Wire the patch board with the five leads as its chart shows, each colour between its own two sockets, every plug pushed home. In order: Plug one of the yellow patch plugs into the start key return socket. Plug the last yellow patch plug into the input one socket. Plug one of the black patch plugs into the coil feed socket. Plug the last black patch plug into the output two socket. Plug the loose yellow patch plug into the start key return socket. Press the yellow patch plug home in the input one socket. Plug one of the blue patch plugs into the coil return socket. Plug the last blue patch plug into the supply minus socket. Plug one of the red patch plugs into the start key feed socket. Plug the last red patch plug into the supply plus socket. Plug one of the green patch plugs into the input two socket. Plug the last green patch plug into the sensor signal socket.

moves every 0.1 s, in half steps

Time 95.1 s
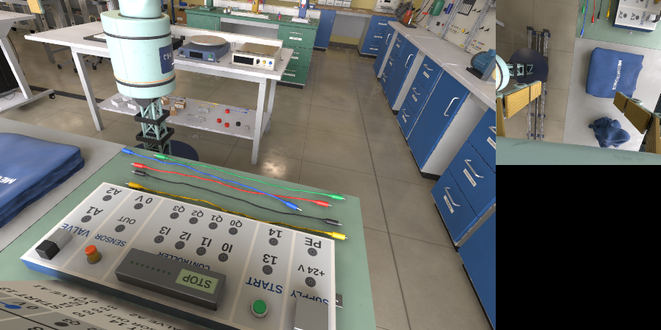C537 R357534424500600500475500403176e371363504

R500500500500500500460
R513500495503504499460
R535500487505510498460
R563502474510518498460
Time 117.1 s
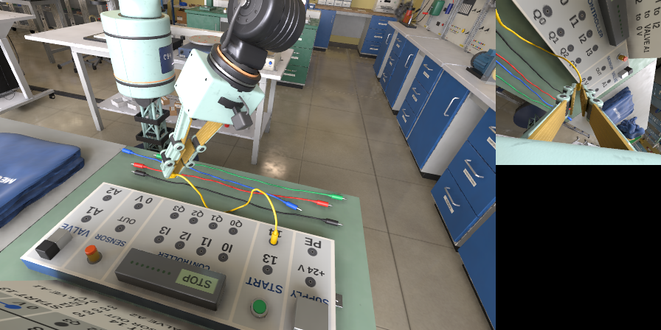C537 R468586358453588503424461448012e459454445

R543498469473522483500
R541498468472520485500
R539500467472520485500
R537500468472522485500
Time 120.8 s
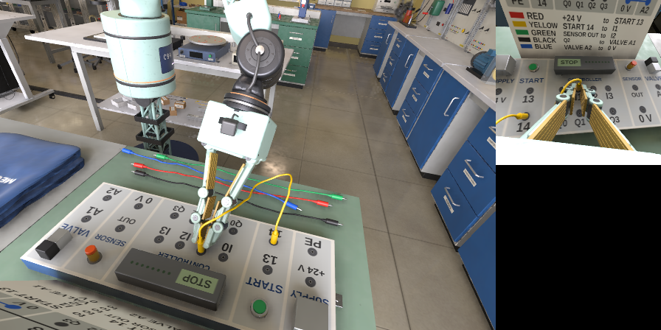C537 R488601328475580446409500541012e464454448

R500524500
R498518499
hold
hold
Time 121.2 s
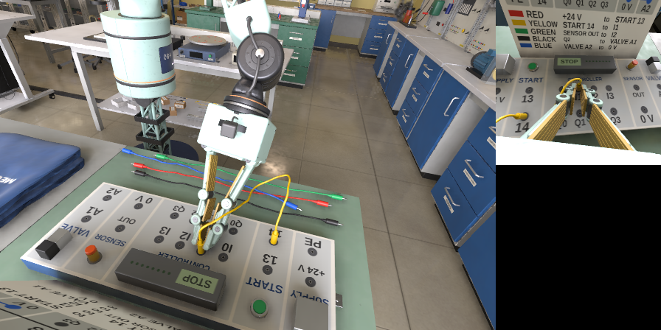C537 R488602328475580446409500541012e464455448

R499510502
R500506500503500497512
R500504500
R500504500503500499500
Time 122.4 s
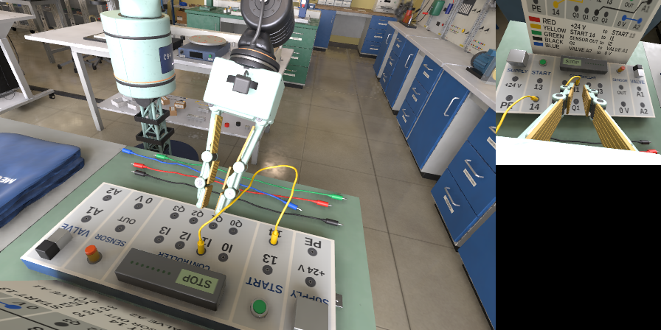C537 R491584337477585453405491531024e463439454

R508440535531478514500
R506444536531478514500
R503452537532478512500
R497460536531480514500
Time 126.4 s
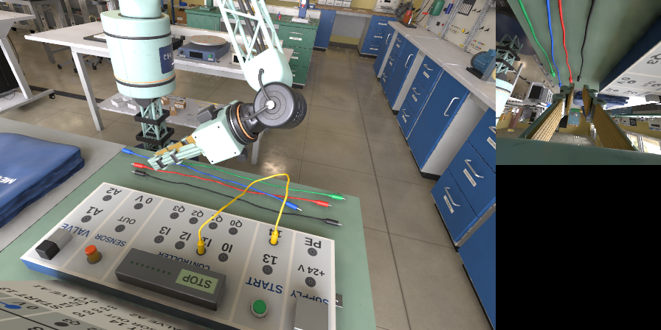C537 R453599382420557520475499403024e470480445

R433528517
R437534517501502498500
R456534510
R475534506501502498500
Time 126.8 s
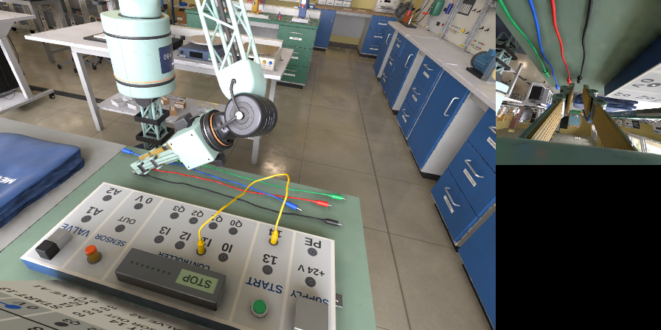C537 R439607386421557522473500404024e464477442

R492532503
R497528501
R500518500
R500508500
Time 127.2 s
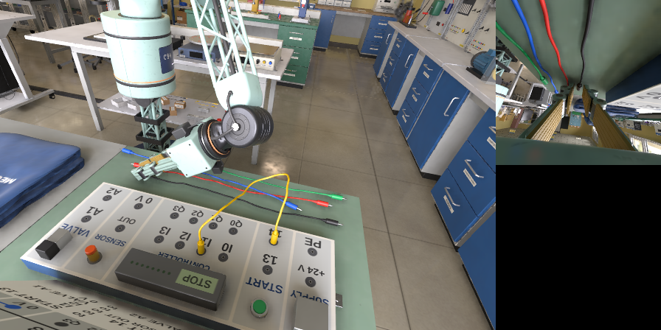C537 R439612386421557523473500404024e464481441

hold
hold
R501504498500500500490
R501504498500500500490
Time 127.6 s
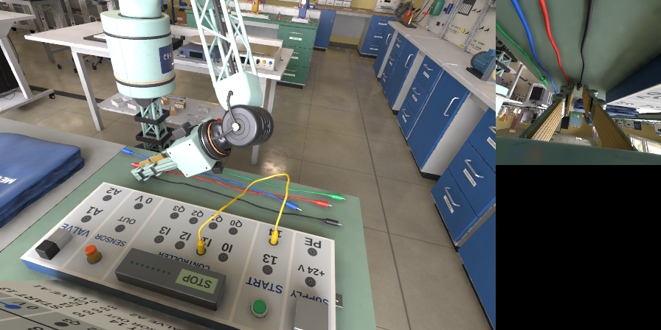C537 R439612386421557523473500404023e464481441

R501502498500500500490
R500502500501500498482
R499502502
hold
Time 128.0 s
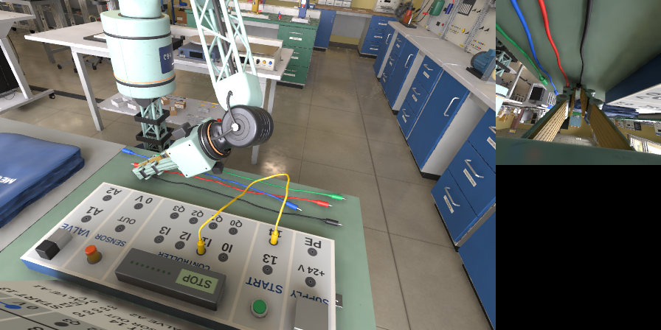C537 R439612386421557523473500404011e464481440

R500494500
R500478500
R501458498495504497500
R501446494486510496500
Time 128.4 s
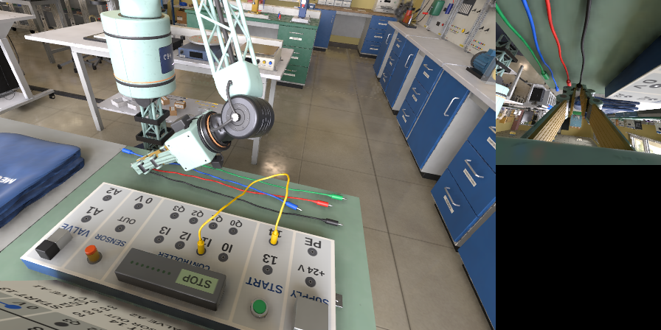C537 R439607386422559522471498404011e464477441

R501446489482518496500
R500454487477524494500
R500462485475526493500
R500466487473524492500
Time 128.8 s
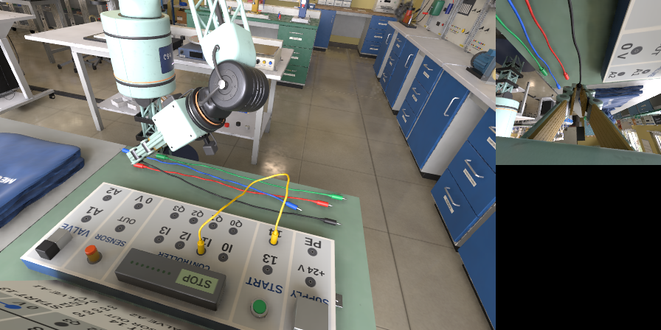C537 R439598383428565523457484411011e459464442

R503470484473524492500
R501474483473526492500
R502478481474526490500
R499482482474524490500
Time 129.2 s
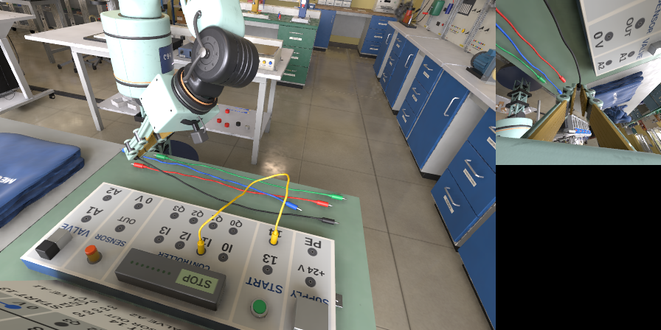C537 R439592380436573522440470425011e453454442

R500482480471524491500
R500486480471524491500
R500486480471524491500
R500490480473524492500
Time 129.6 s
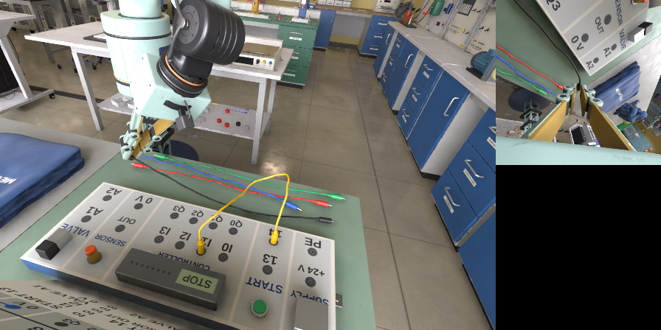C537 R439589375444582515425459448011e449445444

R501492478471524491500
R499494478471524491500
R497494477471524491500
R497494477471524491500
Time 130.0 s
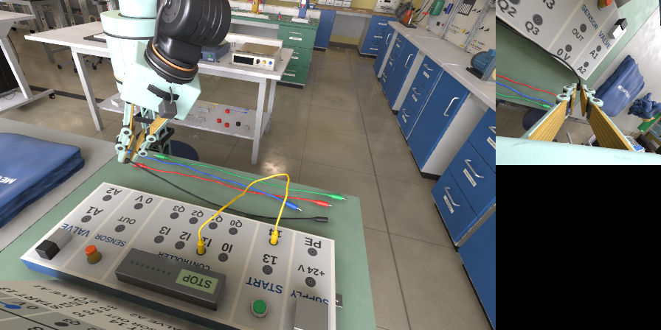C537 R439588370451587507415455473011e445438445

R495496478473524492500
R495496478473522492500
R496500476471522491500
R495500478471524491500
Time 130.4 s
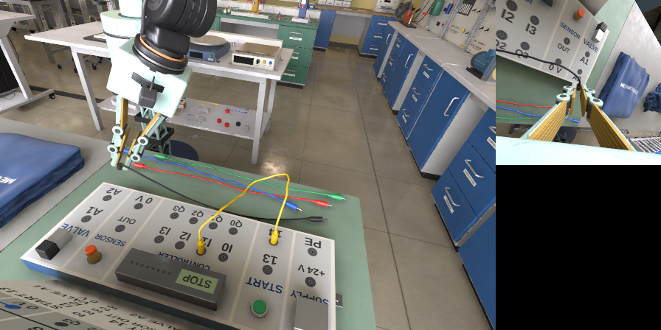C537 R438587365457590497410457498011e441432447

R493498477471524491500
R493502477471524491500
R491502476470524493500
R491502476470522493500
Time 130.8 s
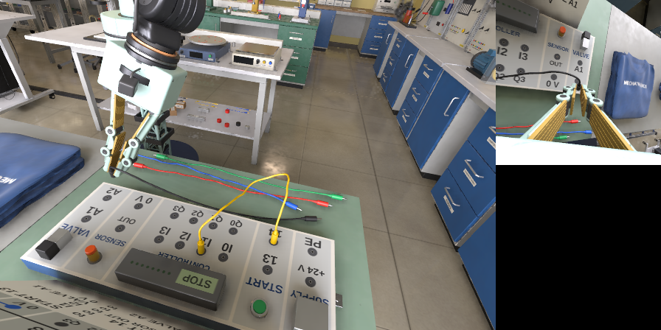C537 R436588360460591486410464524011e439427449

R489502475471522491500
R489502475471524491500
R489504477472524494500
R488506479472524494500
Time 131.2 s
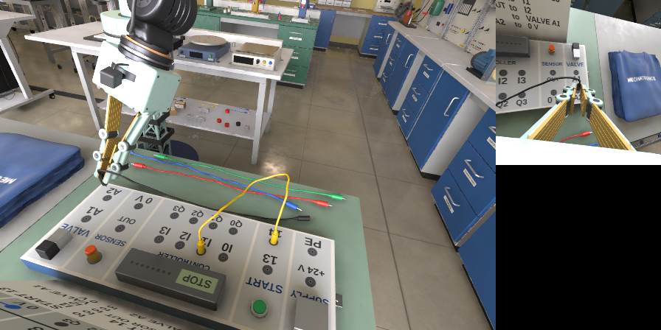C537 R434589355462589474415477547011e437425449

R488506479470524493500
R488506479470524493500
R486506478472524494500
R485508475471524496500
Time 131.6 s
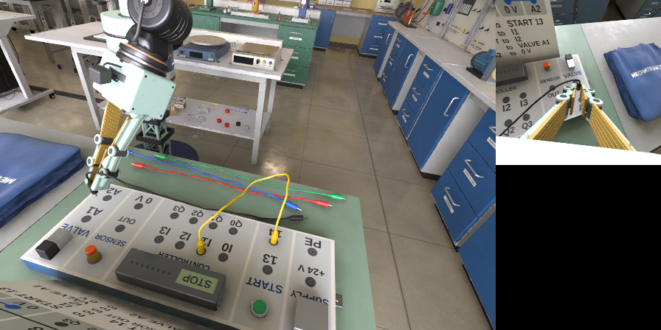C537 R430590350461584463425493565011e437425449

R483512470476518495500
R480514462487508499500
R481516465496502500500
R491516482
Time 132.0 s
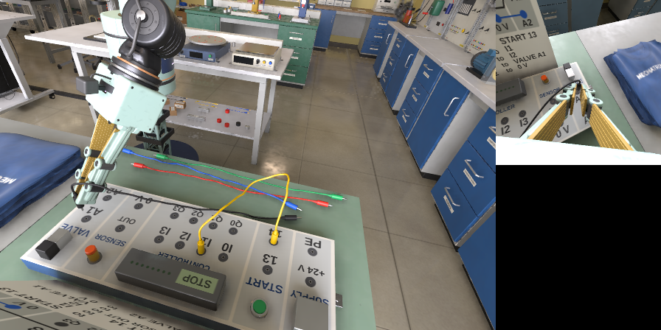C537 R427593343459582460429500571011e436430446

R499512497
R499510502
R500508500
hold
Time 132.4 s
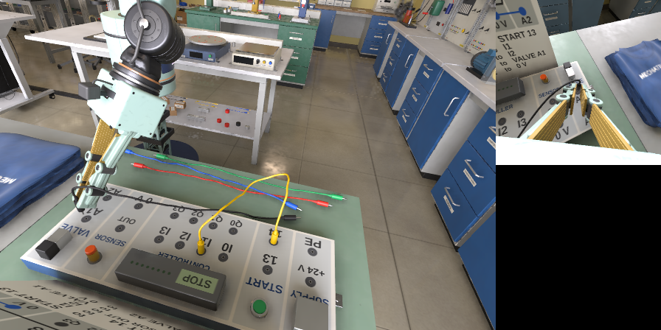C537 R427595343459582459429500570011e436432445

hold
hold
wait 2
R499508502499500497500
R499516502
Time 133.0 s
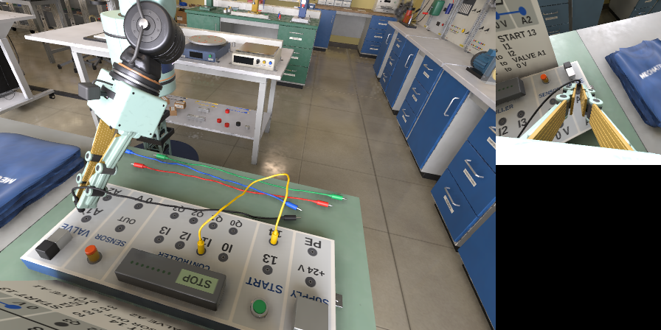C537 R427596343460582459429501570011e436432445

R499518502
R500516500
R500520500
R500528500
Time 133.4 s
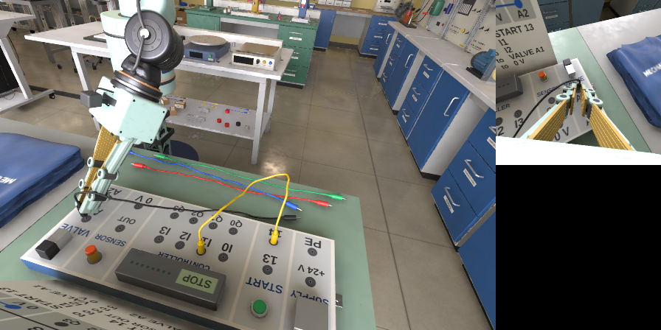C537 R427599343460582458429501570011e436435443

R499528502
R500526500
R500522500501500498500
hold
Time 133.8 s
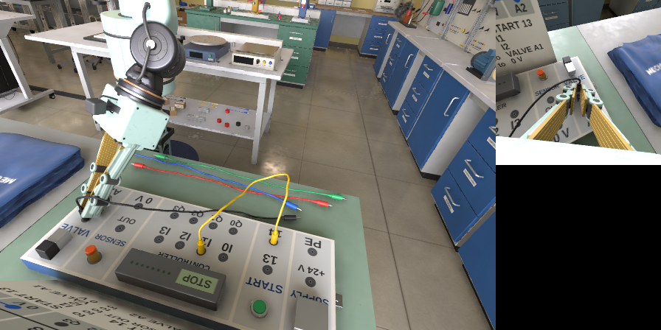C537 R427602343459581457429501570011e437438442

R499514502
hold
hold
R500508500
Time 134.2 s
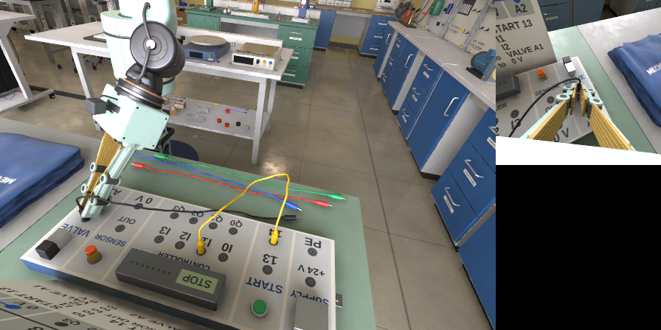C537 R427602343460581457429502570011e437437442

R500504500503500497512
hold
hold
hold
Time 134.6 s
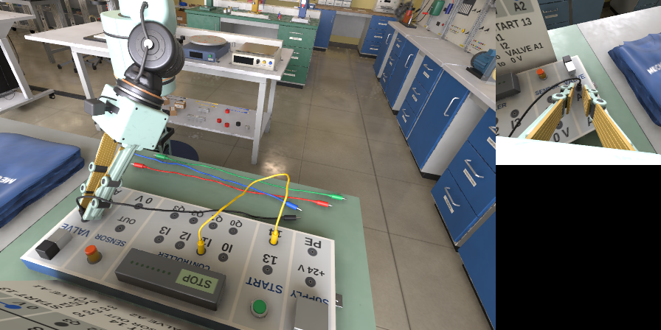C537 R427603343460582458429502570023e437437442

R499498502
R504482506
R512460512
R524434524503502493500
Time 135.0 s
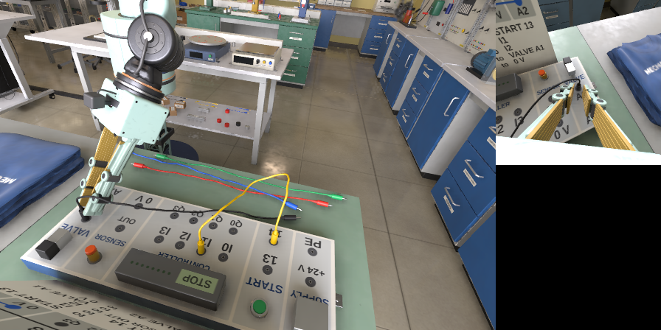C537 R427600344461582458429502570024e437433444

R531420532509506486500
R533414533512508479500
R537420535516510474500
R539430536518512471500
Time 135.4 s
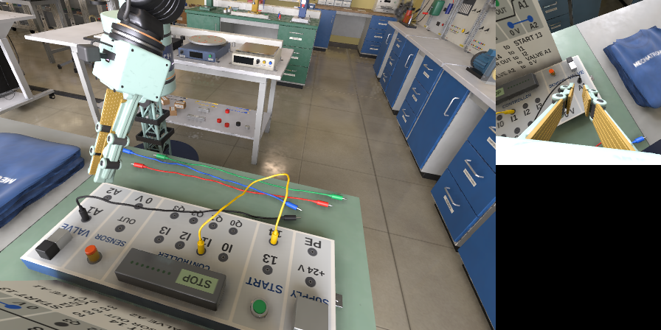C537 R435581351470589464433507574024e433416453

R545436536519512469500
R548446533520512467500
R553454533520512465500
R560466532519510465500
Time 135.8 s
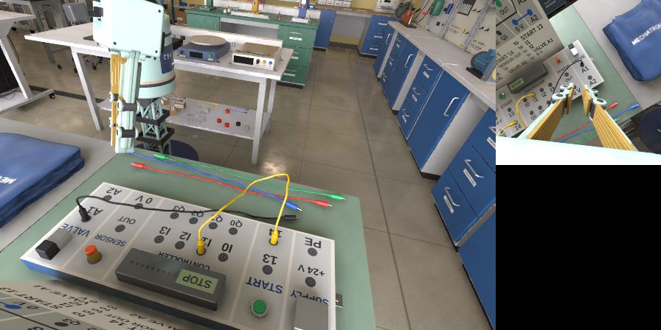C537 R445569359488596477442512581024e427406459

R565474530519510465500
R570486526519512465500
R570494519519510463500
R575502515519510463500
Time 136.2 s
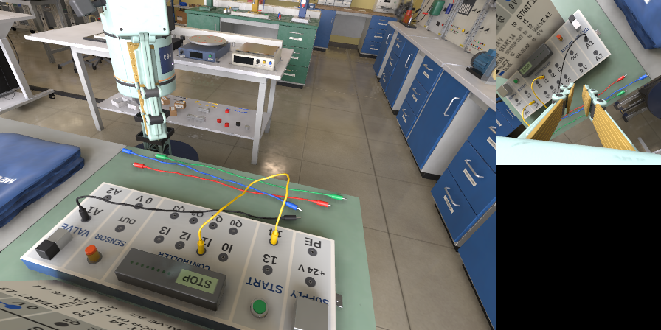C537 R458565364506599486451515586024e424404460

R577510509519510463500
R582520503519510463500
R581524496518510462500
R582530489516512461500
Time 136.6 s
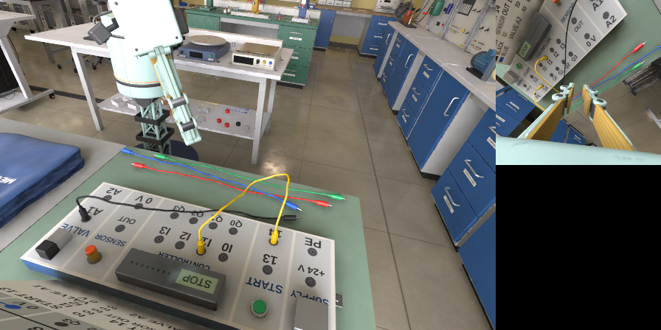C537 R477568366531595498463514592024e424412454

R581536482516512461500
R575540475516512461500
R572544469514512460500
R569548466514512460500
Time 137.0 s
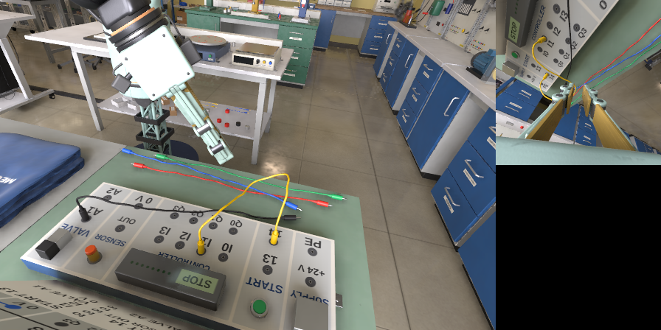C537 R493576361553585505475509596024e424428443

R563550463514512460500
R554554463514512460500
R545558466512514459500
R532554473510514465500
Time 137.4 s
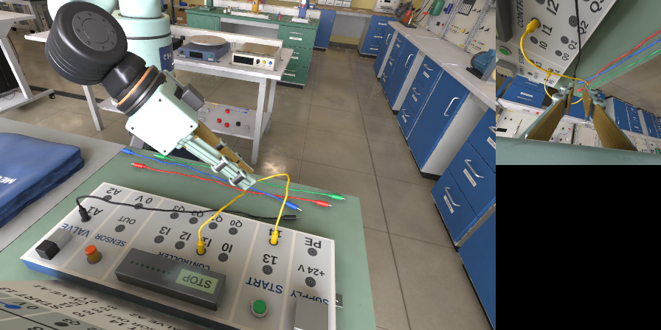C537 R505587354572569510484503599024e423451432

R519548482509512471500
R510536492505508480500
R505530494501504487500
R501516498
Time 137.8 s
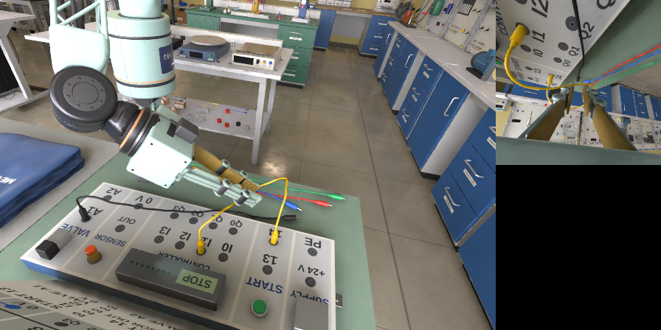C537 R508596351581559509489500599024e421465427

R499510497
R500504500
hold
R500502500500502500500
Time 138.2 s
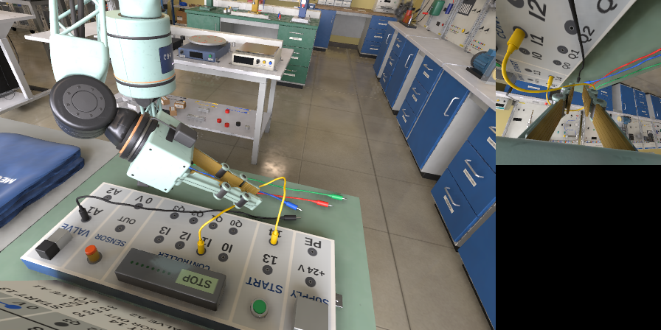C537 R508597351581558509489500599024e420466427

hold
hold
R514502502
R533508504
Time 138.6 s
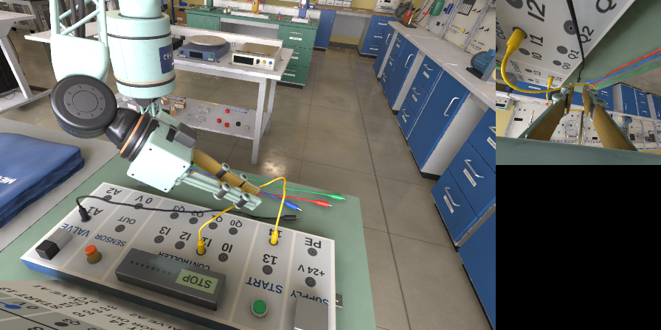C537 R509597351581557508490500600024e421466427

R555516505500502500500
R567522507
R573530509500504500500
R571536509498506499500
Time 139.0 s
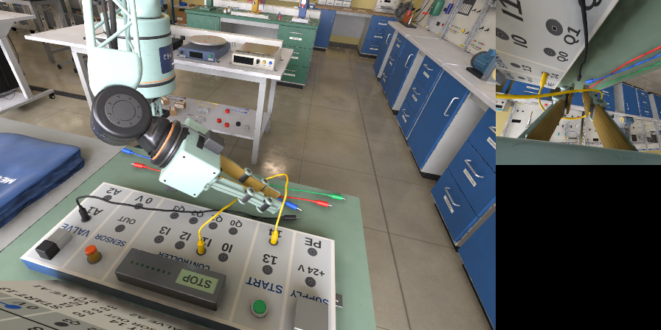C537 R522602352581558508491499600024e430472428

R554536507498506499500
R531536504
R513534500
R504530500
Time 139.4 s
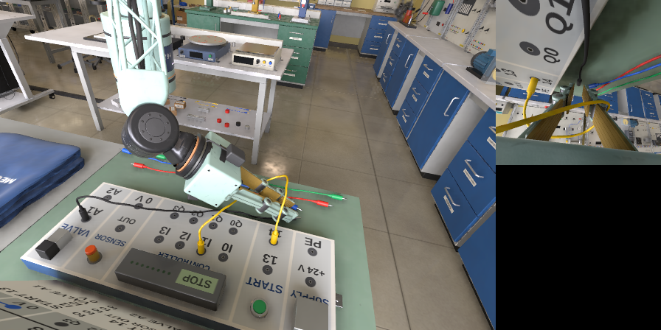C537 R530610353581558506493500600024e435478428

R500520500
R500514500
hold
R500502500500502500500
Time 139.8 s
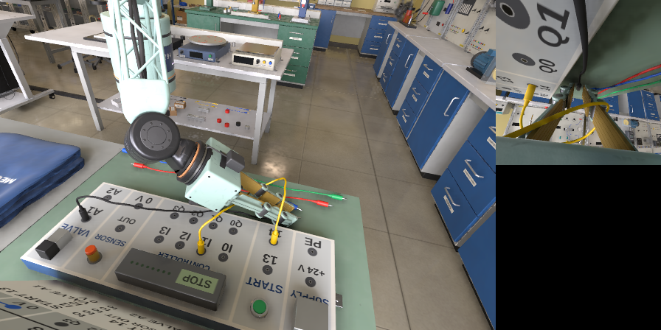C537 R531612353582557505493500600024e435480428

hold
hold
hold
R500502500500500500490
R500502500500500500490
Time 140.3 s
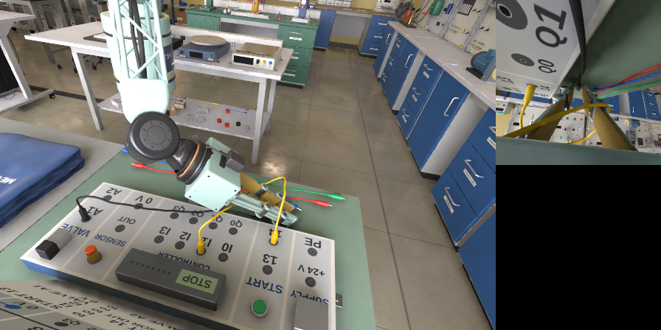C537 R531612353582557505494500600024e435480428

R500502500500500500490
hold
hold
hold
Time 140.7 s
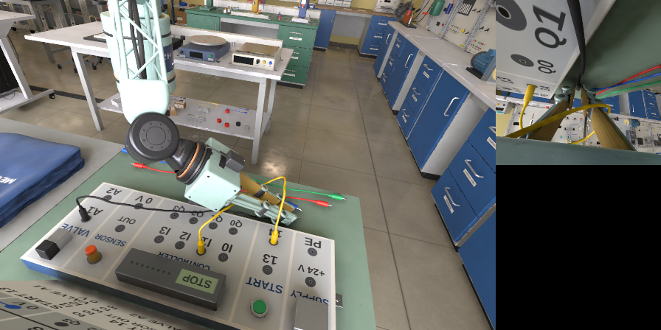C537 R531612353582557505494500600013e435480428

R500502500499500502484
hold
hold
hold
R500496500
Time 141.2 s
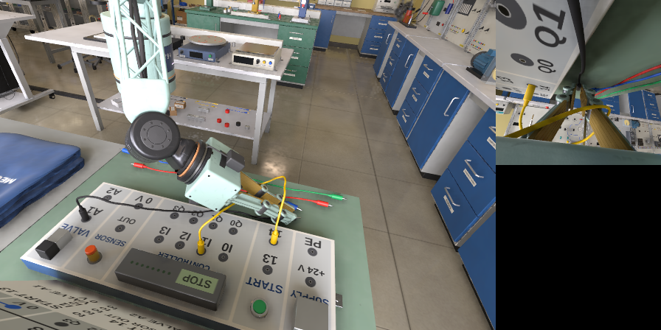C537 R531612353582557505494500600012e435480428

R500480500
R498456499
R495432502501498503500
R491416505498494508500
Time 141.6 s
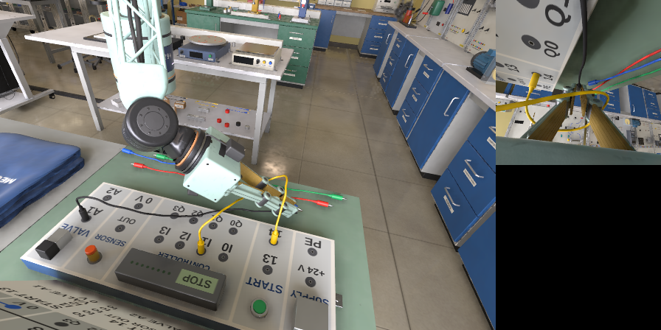C537 R530606353582557504495501600012e435472429

R486404507492488518500
R481404509487484529500
R473412510484484534500
R469426510483484536500
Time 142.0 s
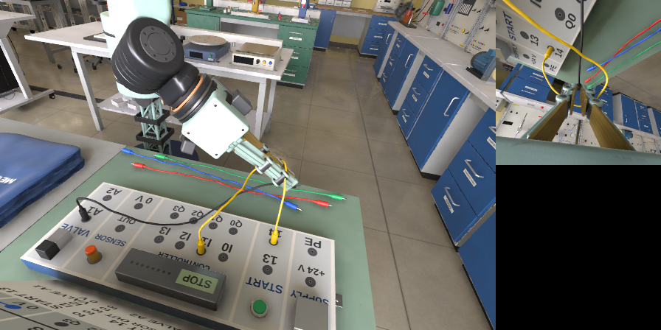C537 R526584355571570504486509599012e436449437

R466442511484482534500
R464456512486482535500
R459468512484484534500
R456476510481484535500
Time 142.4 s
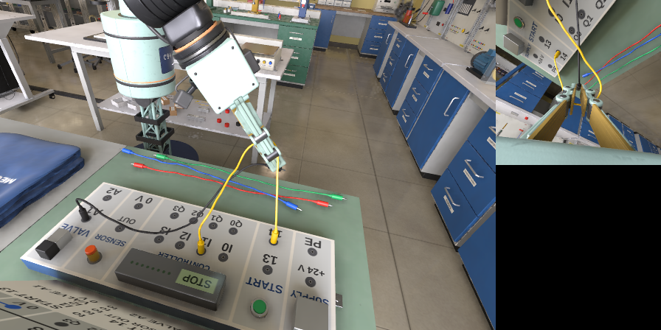C537 R519576357555583503473515595012e438434445

R453484511481484535500
R454490509481484537500
R452496509481484537500
R451500506480484535500
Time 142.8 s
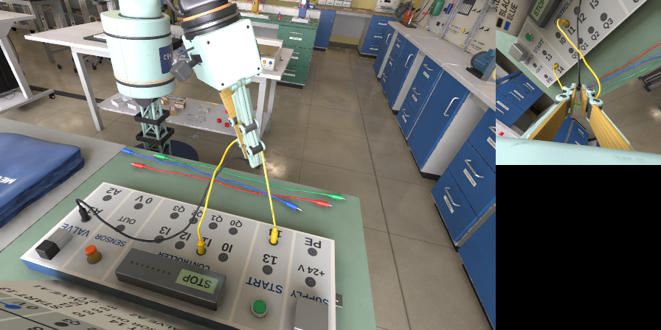C537 R508575359532595496457518588012e442426450

R450506503480484535500
R453508502480484535500
R456512500480484535500
R457514498479484536500
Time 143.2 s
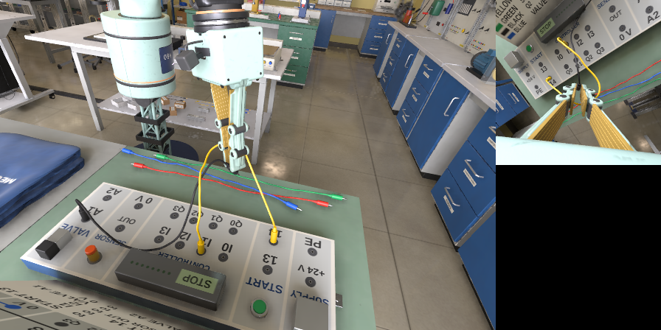C537 R498579358510599486442517580012e447424454

R459518492478484534500
R465520490478484534500
R466524489480486535500
R472522485480486535500
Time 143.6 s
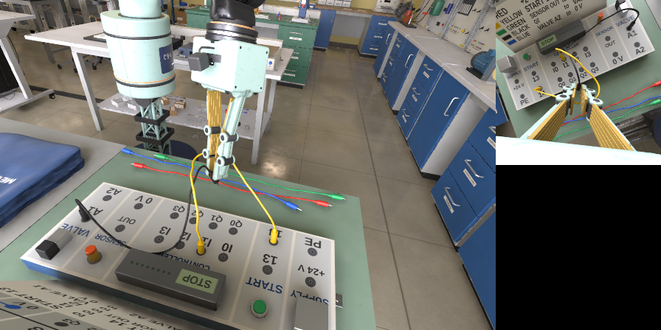C537 R490584356490596473430513570012e454426457

R477524483479484536500
R481526480479484536500
R485524480477486536500
R485522475481488531500
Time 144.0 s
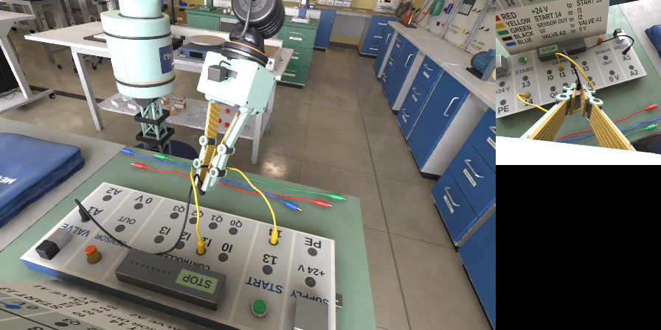C537 R485589352473587459420503560012e463432458

R483520466486492520500
R482520463
R488520479497498503500
R498516495
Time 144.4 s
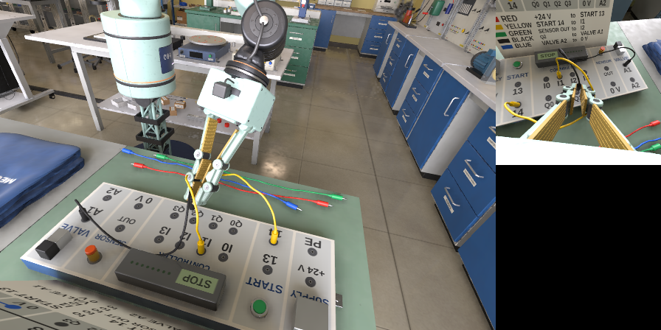C537 R482593346466582454418499558012e465440455

R502512501
R500508500
R498504499
hold
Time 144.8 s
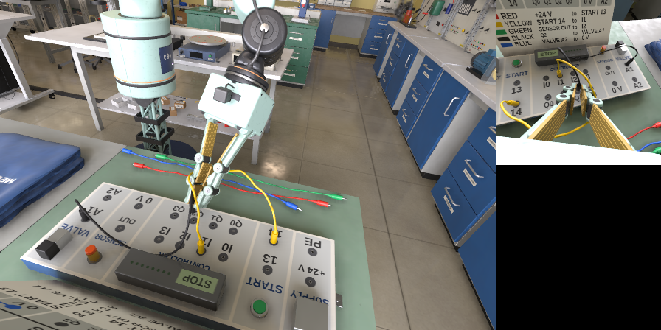C537 R482595346467581452418499557012e466441455

hold
hold
R500510500499500497500
R500520500
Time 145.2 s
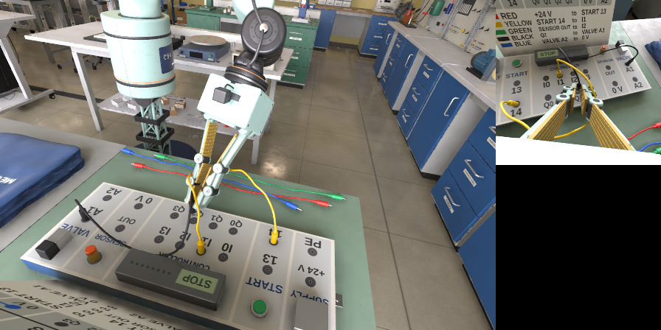C537 R482596346467582453418500557012e466441455

R501520498
R501516498
R500520500
R500528500
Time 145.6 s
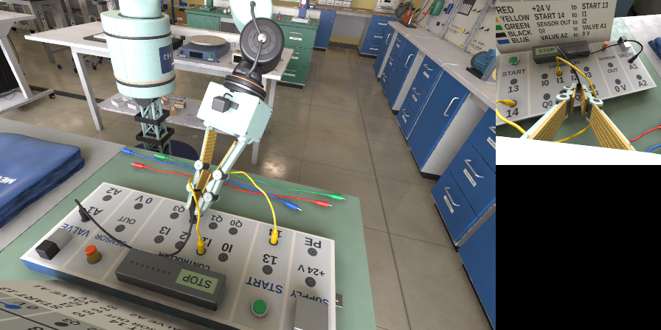C537 R482600346467582452418500557012e466444454

R500526500
R500524500
R500522500
hold
